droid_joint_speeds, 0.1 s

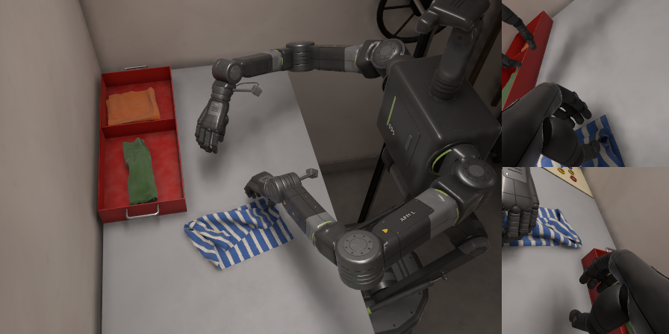R joints 54 47 -41 90 85 -68 -29, 540 -214 118, 8 12 -99, 55 82 14, 40, tips 15 19 124, 21 74 126, 4 75 126, -13 75 122, -28 76 109. L joints 90 25 -108 101 79 -34 9, 426 -40 39, 1 -2 -100, -31 95 -2, 33, tips 15 -23 124, 21 -71 125, 4 -70 125, -13 -71 122, -27 -73 109. Torso joints 312. Base. Camera 647 752 1234, -13 -60 -79, -98 21 0

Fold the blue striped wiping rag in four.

[0.00, 0.00, 0.00, 0.00, 0.00, 0.00, 0.00, 0.58, 0.000, 0.000, 0.000, 0.000, 0.000, 0.000, 0.000, 0.000, 0.000, 0.000, 0.000, 0.000, 0.000, 0.000, 0.000, 0.06, 0.12, 0.02, 0.28, -0.64, -0.12, 0.90, 0.66, 0.000, 0.000, 0.000, 0.000, 0.000, 0.000, 0.000, 0.000, 0.000, 0.000, 0.000, 0.000, 0.000, 0.000, 0.000, 0.000, 0.000, 0.000, 0.00]
